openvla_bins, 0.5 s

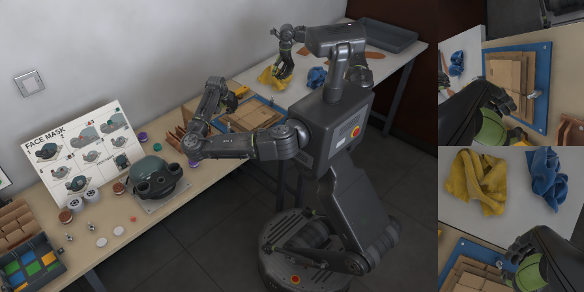R 288 -359 1749, -48 81 34, 72 14 68, 16, tips 15 31 125, 21 62 126, 4 62 125, -12 63 122, -28 65 109. L 21 -164 1600, -34 28 90, -94 -14 -31, 28, tips 15 -25 125, 21 -68 125, 4 -68 126, -12 -68 122, -27 -70 109. Base. Camera 1128, -7 -73 -69

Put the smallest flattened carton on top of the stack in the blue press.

128 128 128 128 128 128 42 128 128 128 128 128 128 128 128 128 128 128 128 128 128 128 71 123 119 127 116 58 73 128 128 128 128 128 128 128 128 128 128 128 128 128 128 128 128 128 128
